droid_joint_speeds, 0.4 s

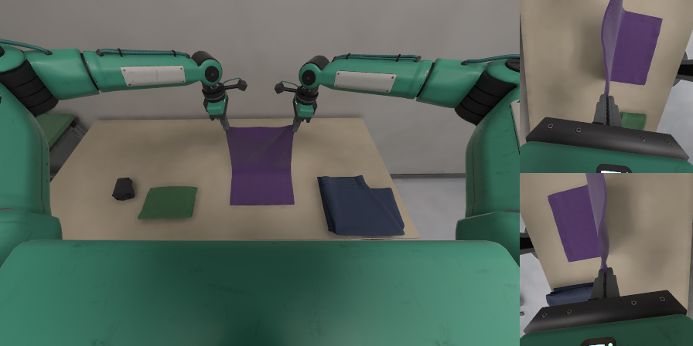R joints 96 32 -105 90 99 -73 -34, 636 -135 1076, -1 10 -99, 100 0 -1, 3. L joints 99 32 -108 91 101 -72 -34, 631 129 1089, -1 -10 -99, -100 1 1, 2. Torso joints 771. Base. Head 0 57. Camera 127 0 1548, 54 0 -84, 0 -100 0

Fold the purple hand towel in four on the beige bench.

[-0.20, -0.18, -0.01, -0.46, -0.02, 0.08, -0.27, 1.00, -0.20, -0.18, -0.01, -0.46, 0.00, 0.06, -0.26, 1.00, -0.001, 0.000, 0.000, 0.000, 0.00, 0.00]
